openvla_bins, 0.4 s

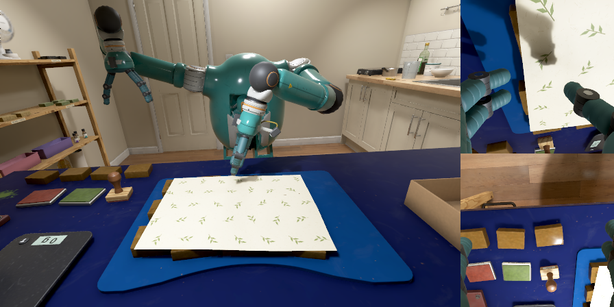R -352 -187 751, 6 92 39, 100 -6 -4, 126, tips 0 -75 146, 12 74 147, -12 74 147. L 16 31 597, -28 92 28, -12 26 -96, 52, tips 0 35 146, 12 -34 147, -12 -34 146. Camera 1179, -6 -92 -39

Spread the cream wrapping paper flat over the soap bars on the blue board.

128 128 128 128 128 128 255 128 128 128 128 128 128 128 128 128 134 72 129 128 128 128 106 128 128 128 128 128 128 128 128 128
